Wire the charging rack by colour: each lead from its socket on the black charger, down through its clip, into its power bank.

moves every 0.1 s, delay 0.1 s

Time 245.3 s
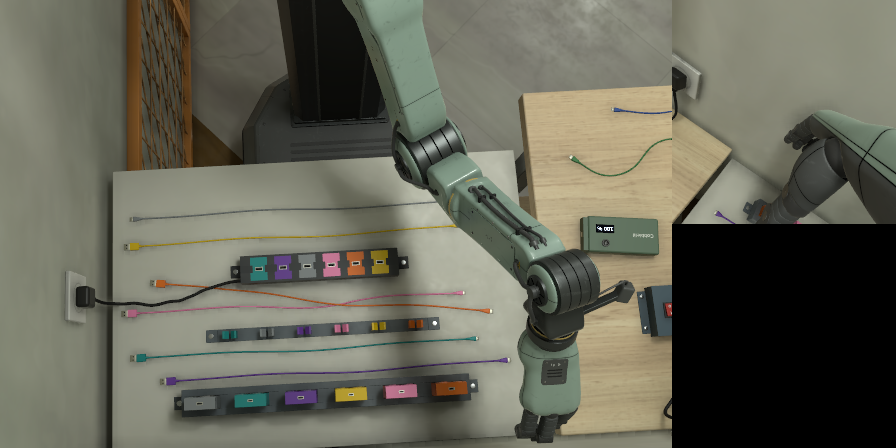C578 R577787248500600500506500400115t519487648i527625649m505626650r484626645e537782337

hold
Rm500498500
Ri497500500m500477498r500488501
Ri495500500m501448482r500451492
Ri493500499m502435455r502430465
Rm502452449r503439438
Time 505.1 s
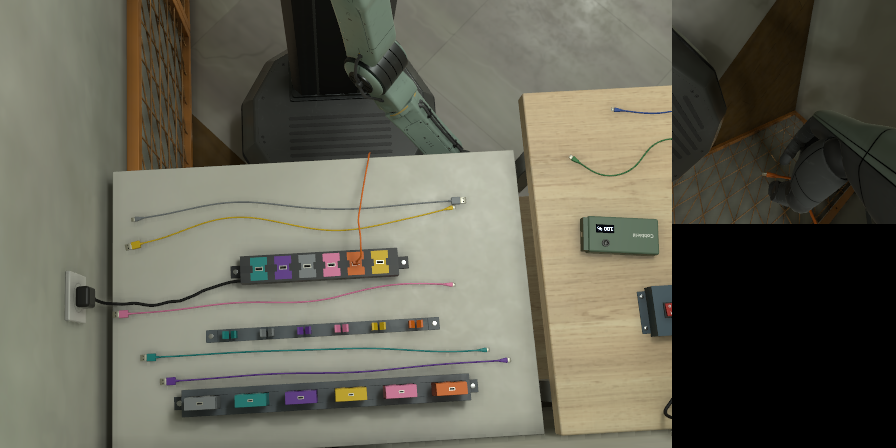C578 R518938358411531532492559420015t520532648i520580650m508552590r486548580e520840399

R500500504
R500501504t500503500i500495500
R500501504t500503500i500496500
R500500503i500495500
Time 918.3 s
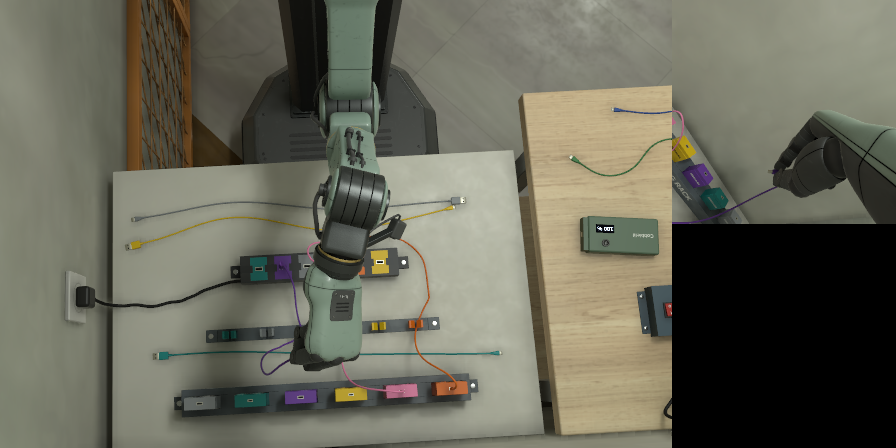C578 R490771259453583471521478405000t518547649i524564651m508555576r486552567e506794358

R502506496499502502500t504523492i503475490
R504514489499504505500t504525490i503473488
R506524481498507509500i504472488
R507533474496509513500t505526490
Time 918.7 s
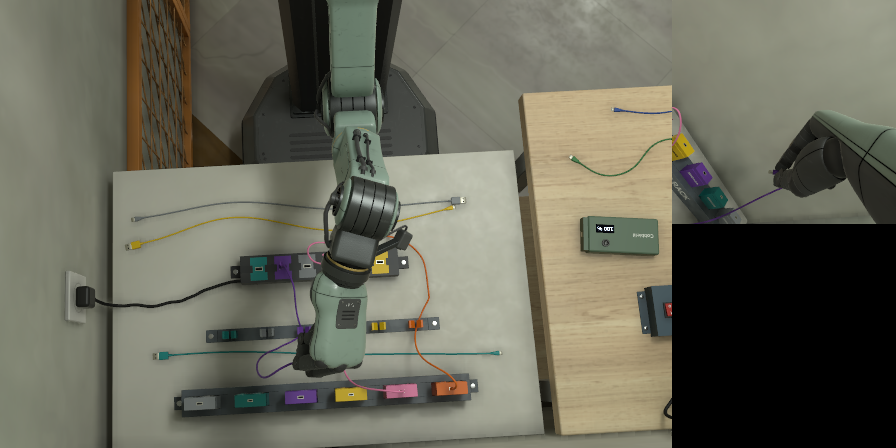C578 R491776254445579473516478404000t517547649i522564651m508555576r486552567e508795360

R506540473495510516500
R504544477495510517500
R499546483495509518500
R495548487495508518500
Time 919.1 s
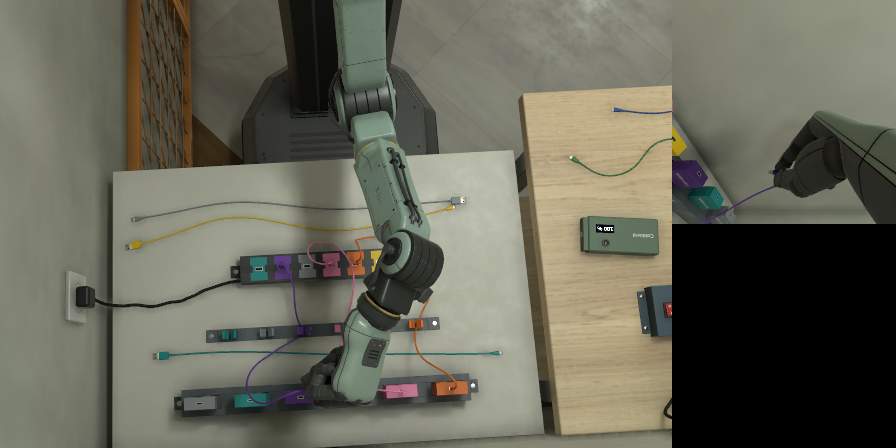C578 R491794244423561479507475403000t517547649i523564651m508555576r486552567e513796364

R493546491496507515500
R493542493497507512500
R494537494497507509500
R496532495498506506500
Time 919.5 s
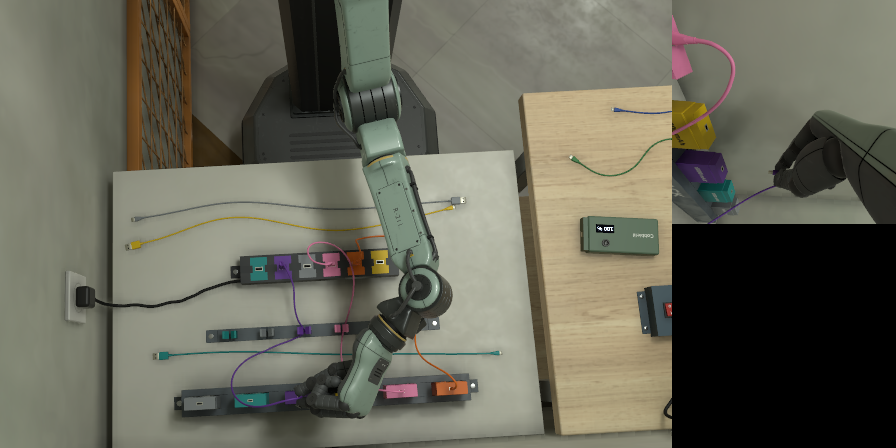C578 R487812241411544486501471404000t517547649i523564651m508555576r486552567e515795362

R497528497499504503500
R498523499
R499517501
R500511501500500500500
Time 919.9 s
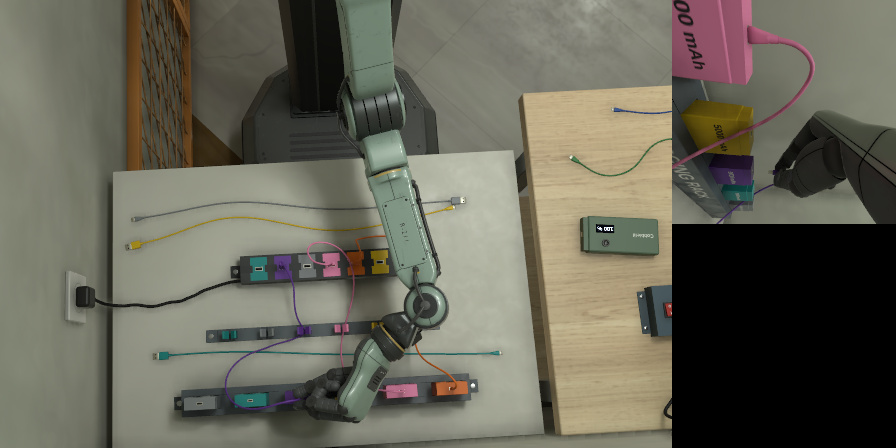C578 R487823240409541489498471404000t517547649i523564651m508555576r486552567e515794359

R500507500
hold
hold
hold
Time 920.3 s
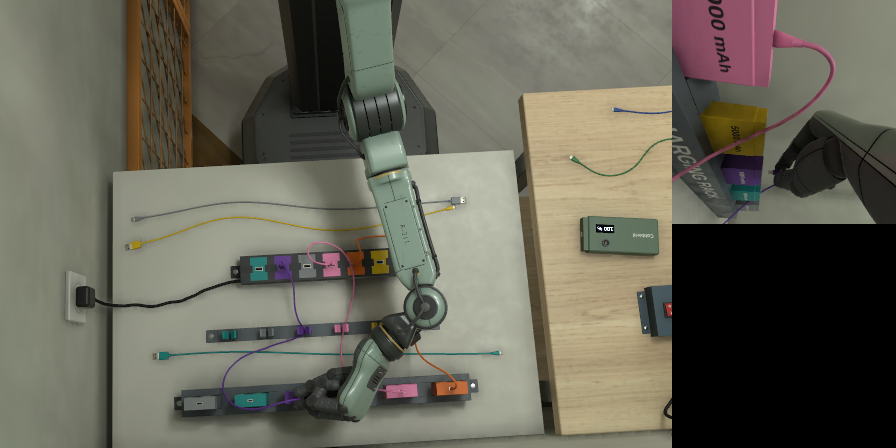C578 R487825240409541489498470404000t517547649i523564651m508555576r486552567e516794359

R501501501499499501500
R501503501498499503500
R501505501498499505500
R501505500499499504500
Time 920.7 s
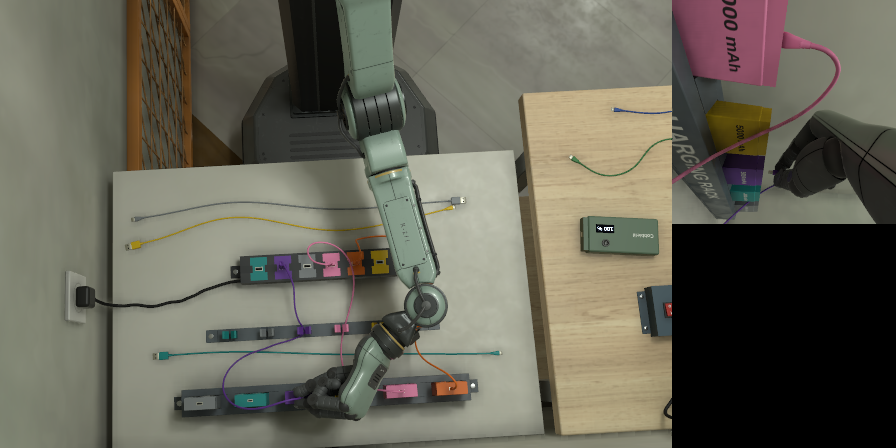C578 R487826241408536487501468405000t517547649i523564651m508555576r486552567e516794359

R500503500499500502500
R500502500
hold
R500500501
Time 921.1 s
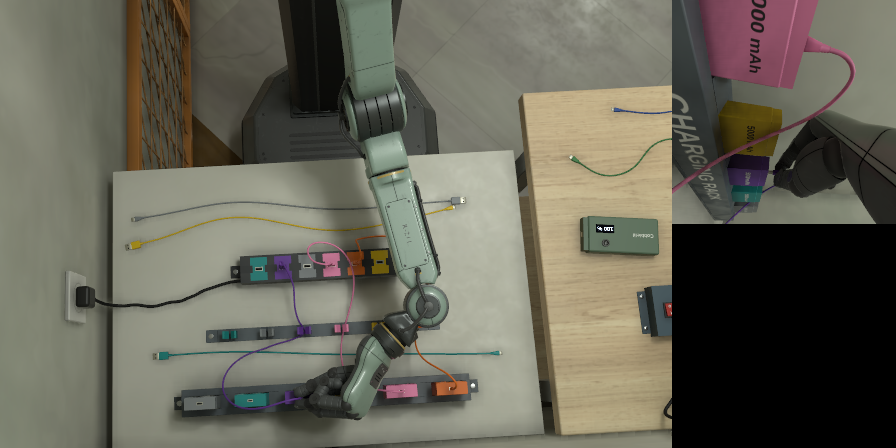C578 R487827241407535487501467405000t517547649i523564651m508555576r486552567e516794359

hold
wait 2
R500501500
hold
hold
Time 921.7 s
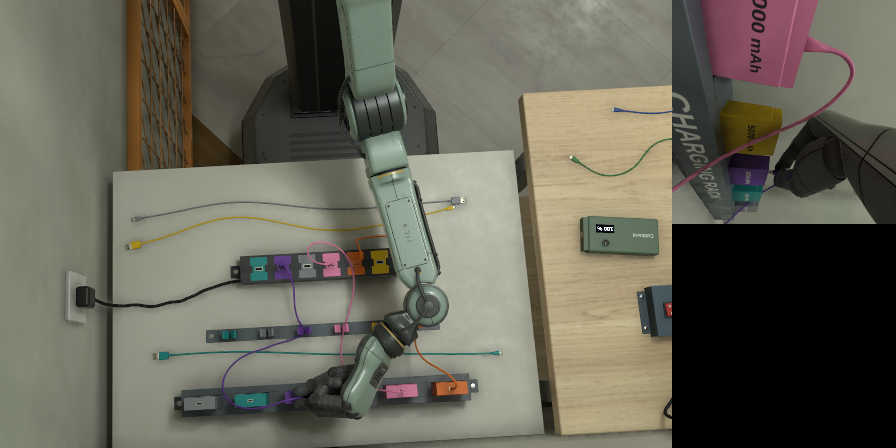C578 R487827241407535487501468405000t517547649i523564651m508555576r486552567e516794359

hold
hold
R500501500
hold
hold
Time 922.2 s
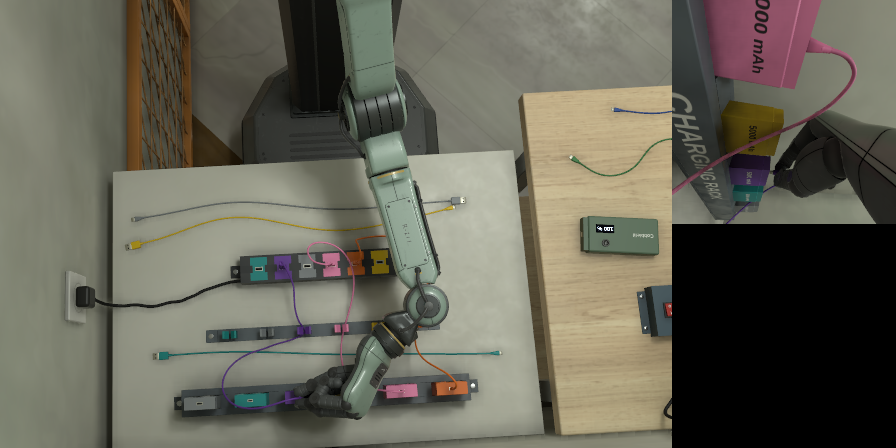C578 R487827241407535487501467405000t517547649i523564651m508555576r486552567e516794359

hold
R500501500
R500502500
hold
R500502500
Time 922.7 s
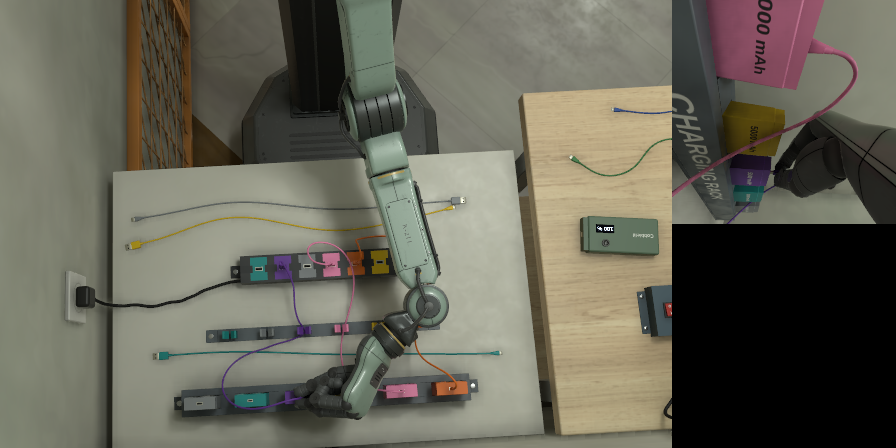C578 R487827241407535487501467405000t517547649i523564651m508555576r486552567e516794359

hold
hold
R499502501498500500500
R499503501496500500500
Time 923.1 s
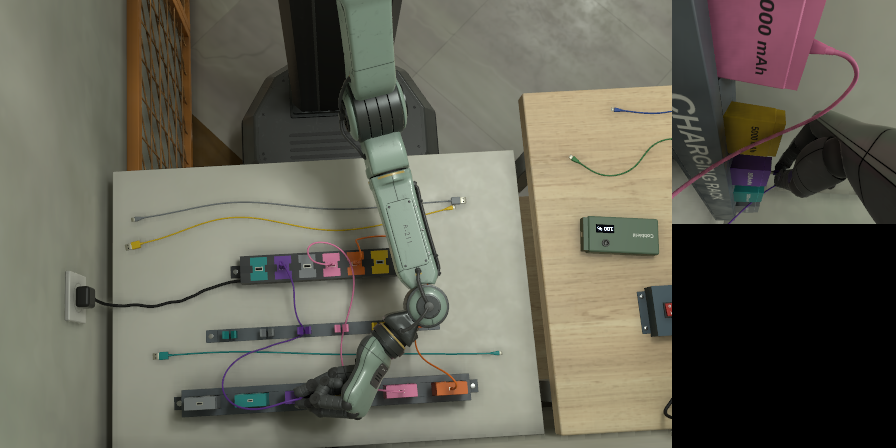C578 R487827241407534486501465406000t516548649i523564651m508555576r486552567e516794359

R500503501495500500500
R500503501495500500500
R499503501497500500500
hold
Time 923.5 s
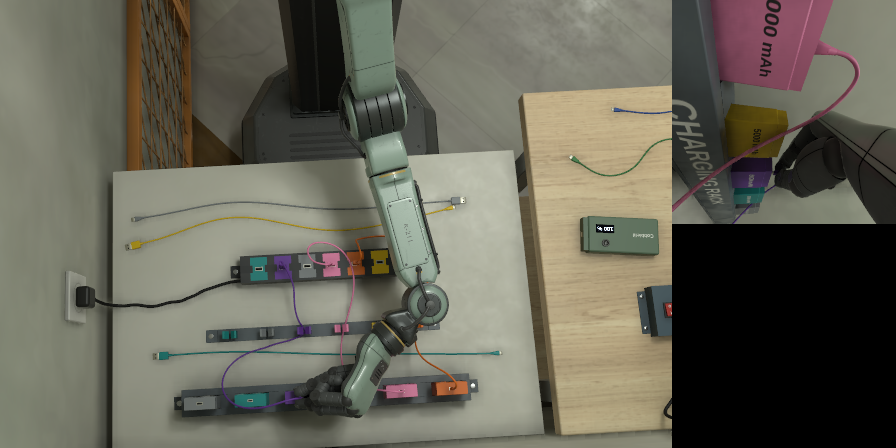C578 R487828241407533484501460408000t516548649i523564651m508555576r486552567e516794359

hold
R500504500497500500500
R500504501495500500500
R500504501496499499500
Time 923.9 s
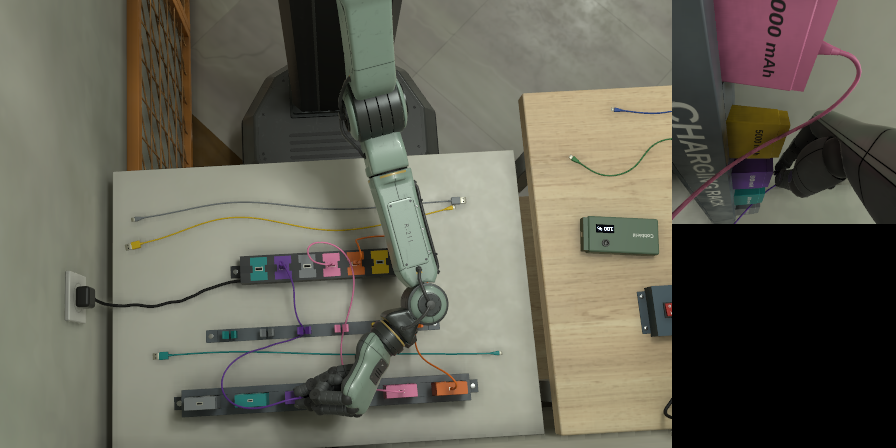C578 R487828241407533483501456410000t515548649i523564651m508555576r486552567e516794359

hold
R499503500500500500500
hold
hold
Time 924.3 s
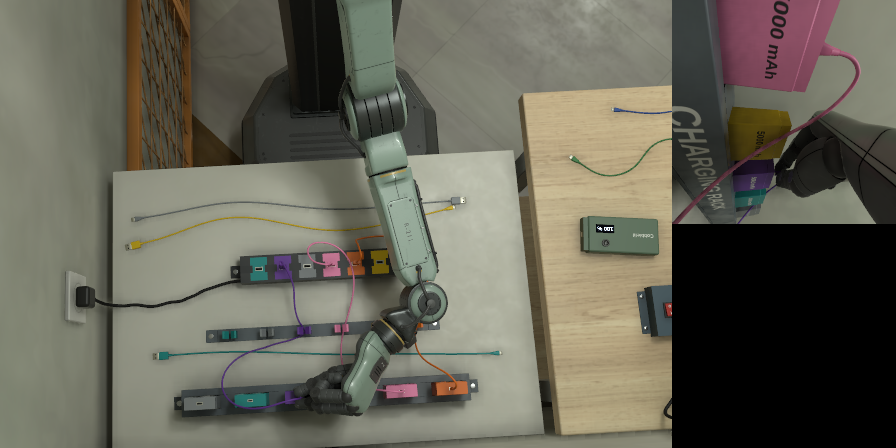C578 R487828241407533482502454411000t514549648i523564651m508555576r486552567e516794359

Rt509528489i505469486
Rt511533485i507464482
R499503501498500500500t511534484i507463481
R499504502495500500500i507462481
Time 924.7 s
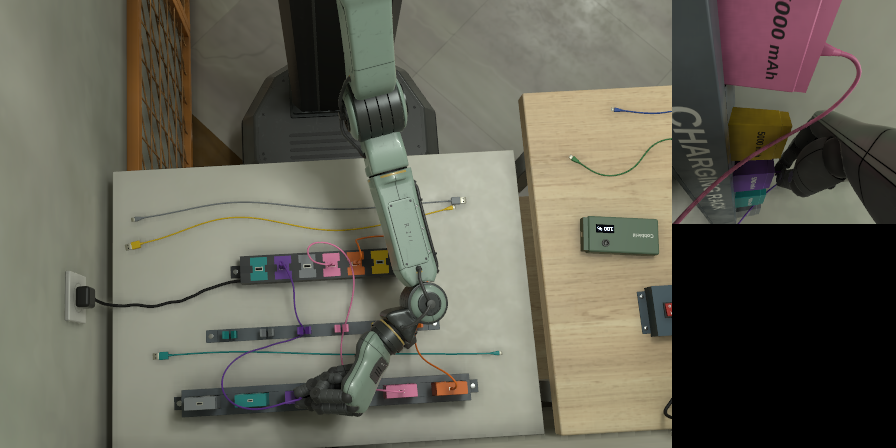C578 R487828241407532481502453412000t513550648i522564651m508555576r486552567e516794359

R499504502493500499500i507463481
R499504502494500499500
R499504502497500500500
Rt515531486
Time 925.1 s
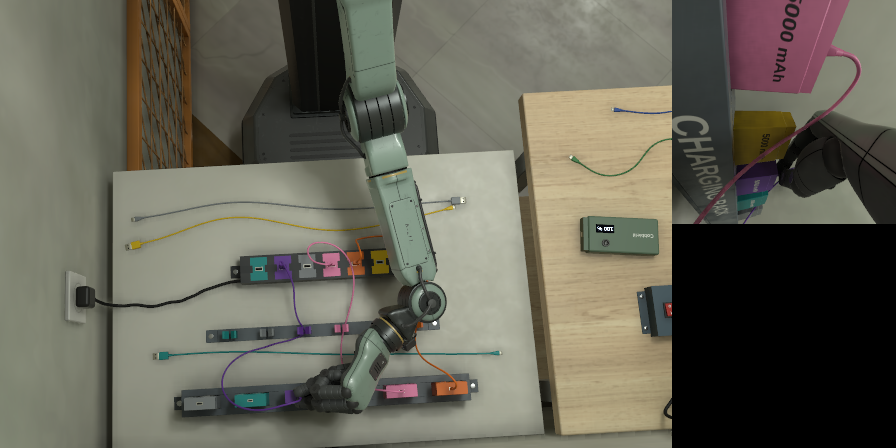C578 R487829241407531478502446416000t510552647i523563651m508555576r486552567e516793358

hold
hold
Rt517529487
Rt517528488i506465483
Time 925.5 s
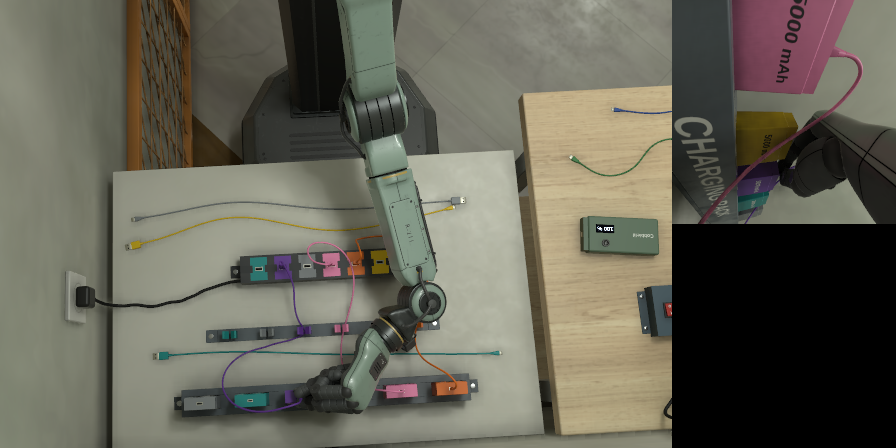C578 R487829241407531478502446416000t510553646i523563651m508555576r486552567e516793358

R499499501506501500500t518525489i506468484
R499498501511501500500t518524491i505470486
R498499501508500500500t519523491i505472487
R499499501t512513497i502486495
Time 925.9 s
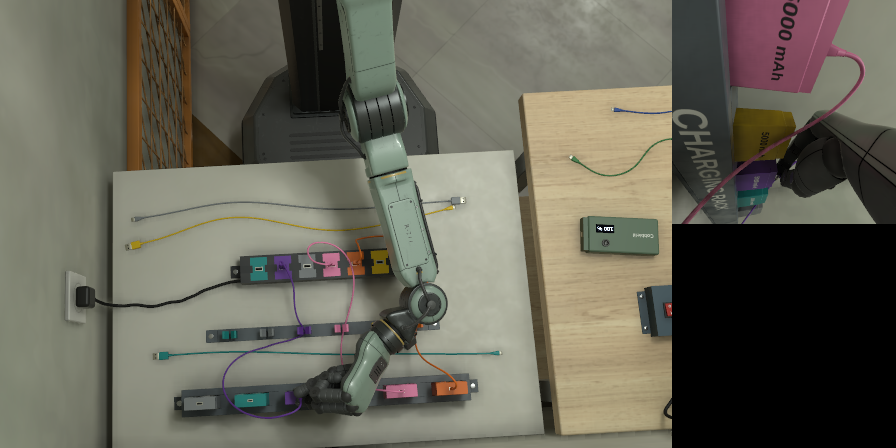C578 R486828241407533482501455411000t508560644i525546644m508555575r486552567e516794359

Rt515519494i503485492m500499502r501499501
Rt511489505i497517506m500497507r501498506
Rm500497509r501497508
Rt511489505m500498511r500498508
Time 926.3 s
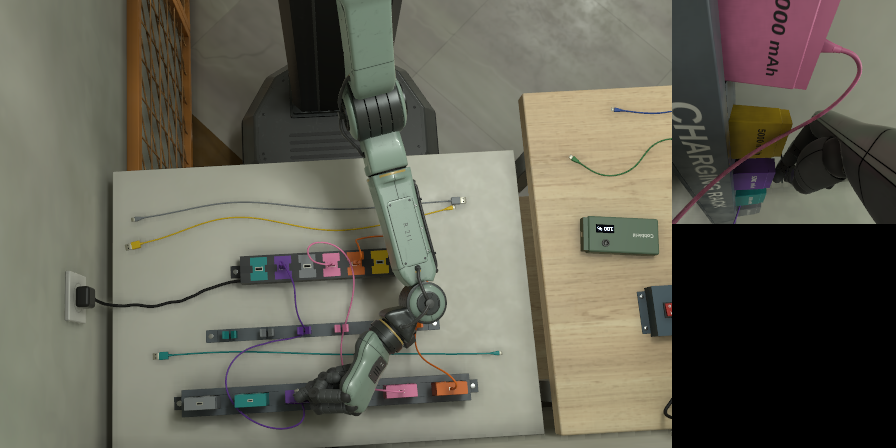C578 R486828241407533482501455411000t508560644i525547644m508553579r487550572e516794359

Rt513514496i501492497m500499504r500500501
Rm500500497r500500497
hold
Rt511490505i497515505m500499499r500500499
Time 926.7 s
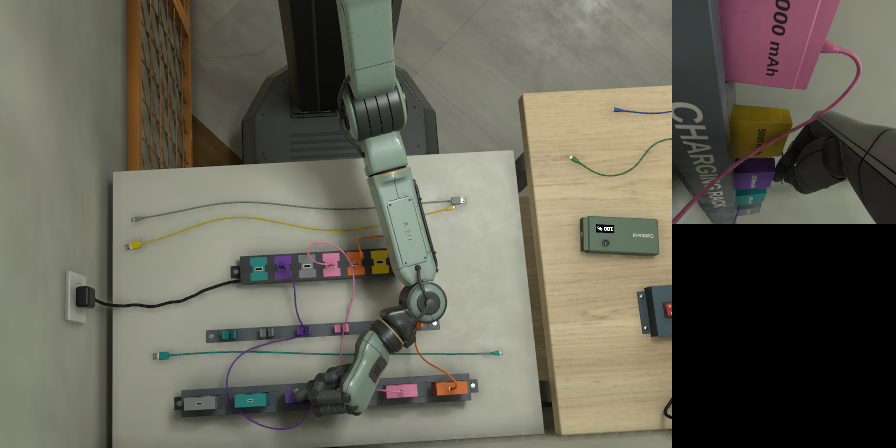C578 R487828241407533482501455411000t509561644i526547645m508555582r487549572e516794359

Rm500498503r500500503
Rm500497504r500500505
Rt513511497i501494498m500498502r500500502
Rt513513496i501493497m500499497r500501497
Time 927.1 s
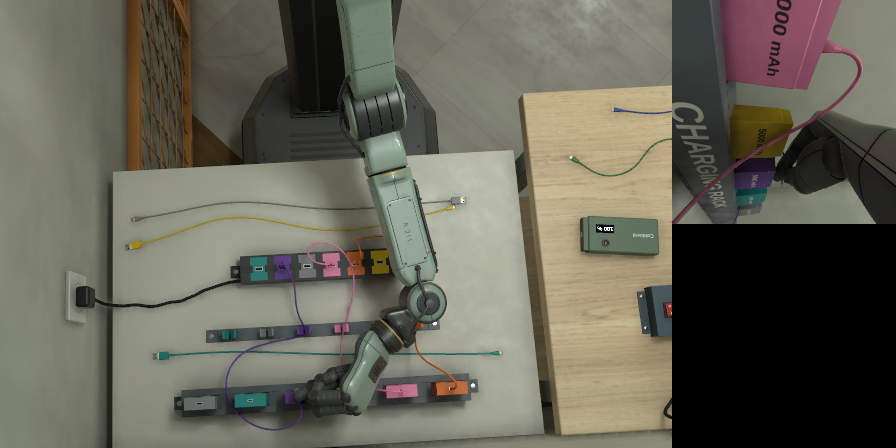C578 R487828241407533482501455411000t508560644i525547645m508553584r487549576e516794359

Rt514510497i501496498m500500497r500500497
Rt511490505i497516506m500499498r500500497
Rt511490505m500498502r500499502
Rt511509497i500496498m500498500r499500500
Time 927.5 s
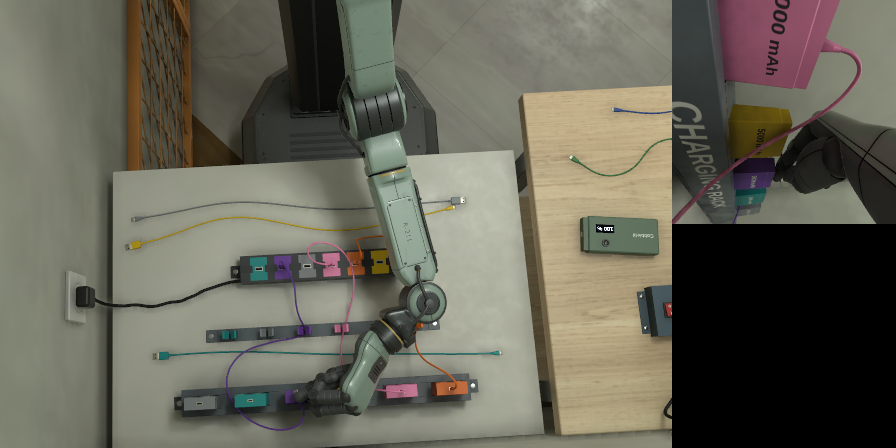C578 R487828241407533482501455411000t508560644i525549645m508554583r487549573e516794359

Rt511490505i497513505m500498501r500500501
R500501500m500499503r500500502
R500500500m500498504r500499504
R500497500m500499505r500499504
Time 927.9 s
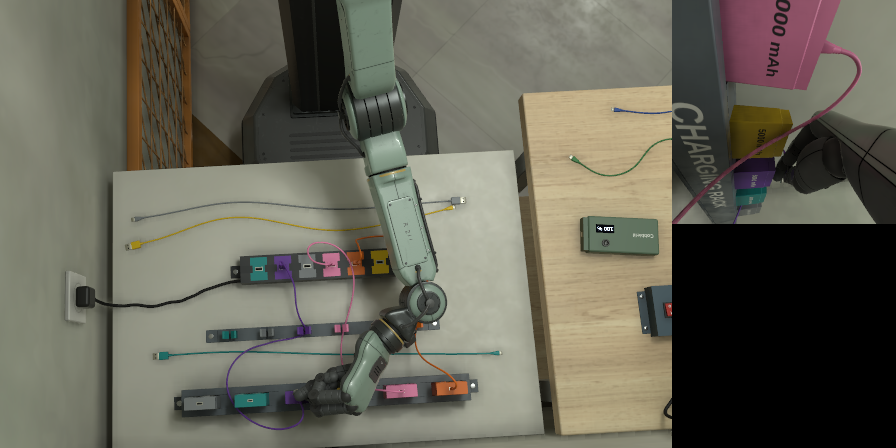C578 R487828241407533482501455411000t507559644i525548645m508553584r487549576e516794359

R500491500
R500486500t513506499i500499500m500500501r500501498
R500482500t513507499m500500498r500500496
R499480500t512491504i497514505r500500497
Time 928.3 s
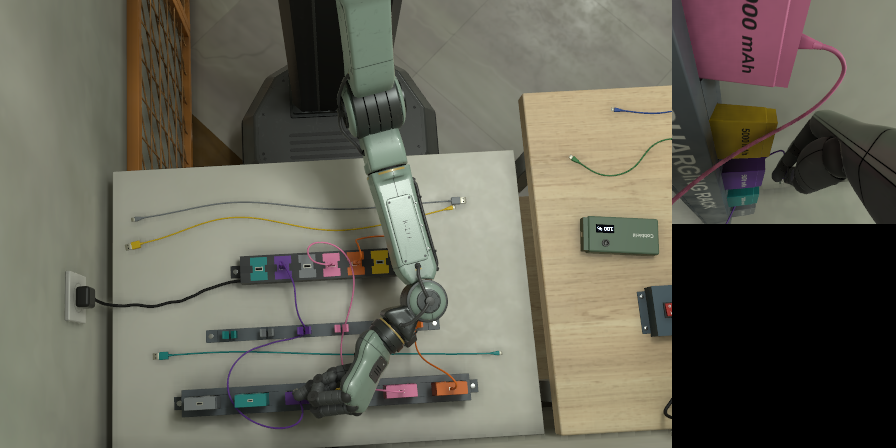C578 R487823241407533482501455411000t508560644i525546644m508554584r486549576e515795361

R500483500i497516506m500499501r500500501
R500489500m500499503r500500503
R500495500m500499504r500500504
Rm500500504
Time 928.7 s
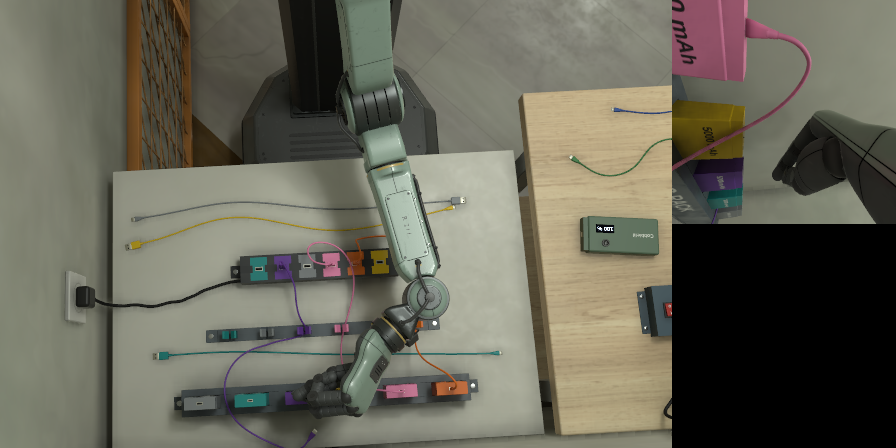C578 R487818241407533482501455411000t510557645i524550646m508553586r487548577e515795362

Rm500500503r500500502
R500500500
hold
Rm500500501
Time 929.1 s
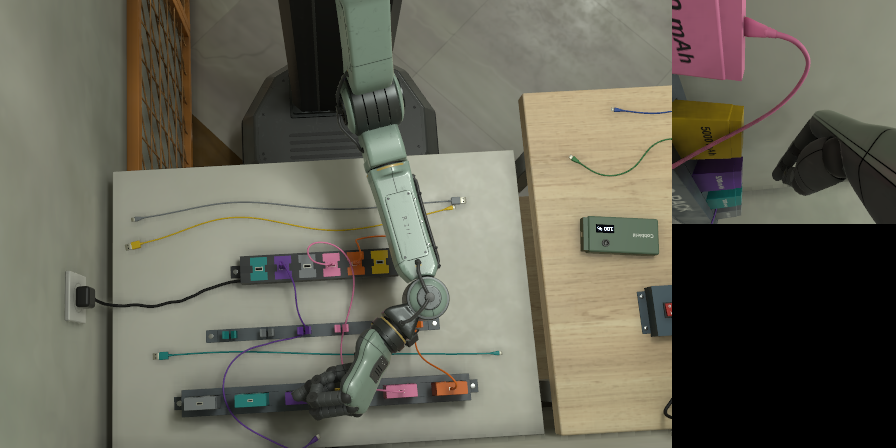C578 R487818241407533482501455411000t510557645i524550646m508553589r487548579e515795362

Rt509493503i499512504
Rt508493503
hold
R500499500t507497502i500510504m500500499r500500499
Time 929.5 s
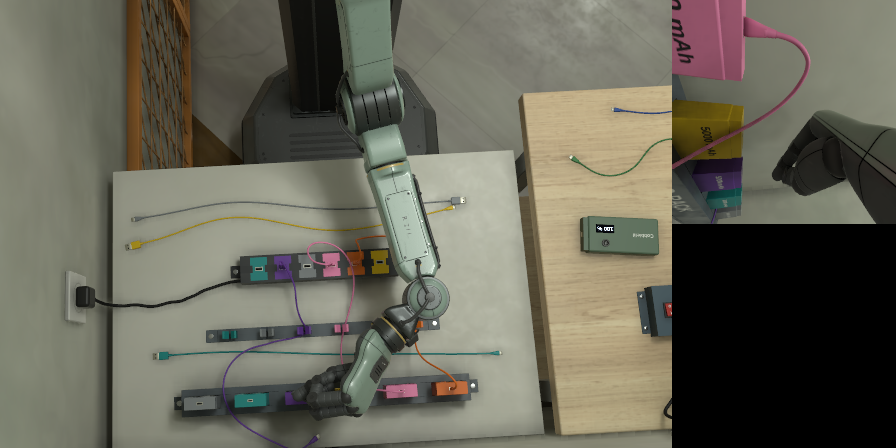C578 R487818241407533482501455411000t510557645i525550646m508553589r487548579e515795362

R500496501t507492503i500514506
R499492503t506482503i499523506m500499500r500500501
R498488506503499499500t505475503i498529505m500500501r500500501
R496486507506498498500t505476502i499526503
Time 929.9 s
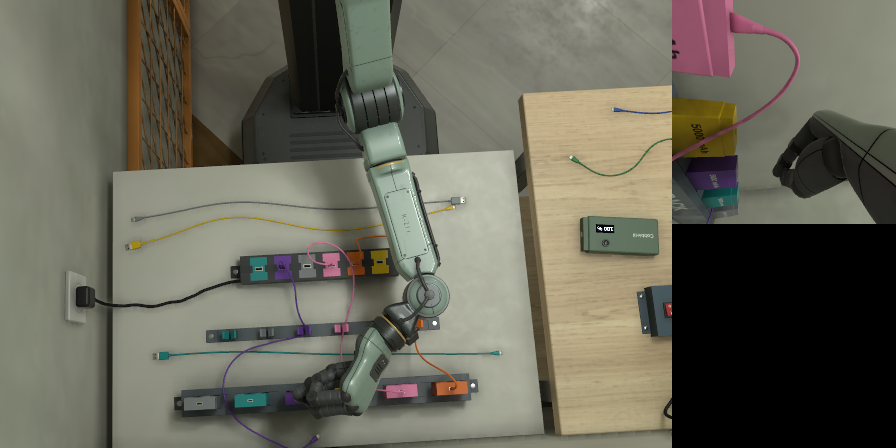C578 R486814242408534482502457410000t515544647i524568651m508552589r487548580e514796364

R492490507511495496500t502487500i498513500
R489497507516492495500t502495500
R488500507518490495500i498501500
R488503506517489494500
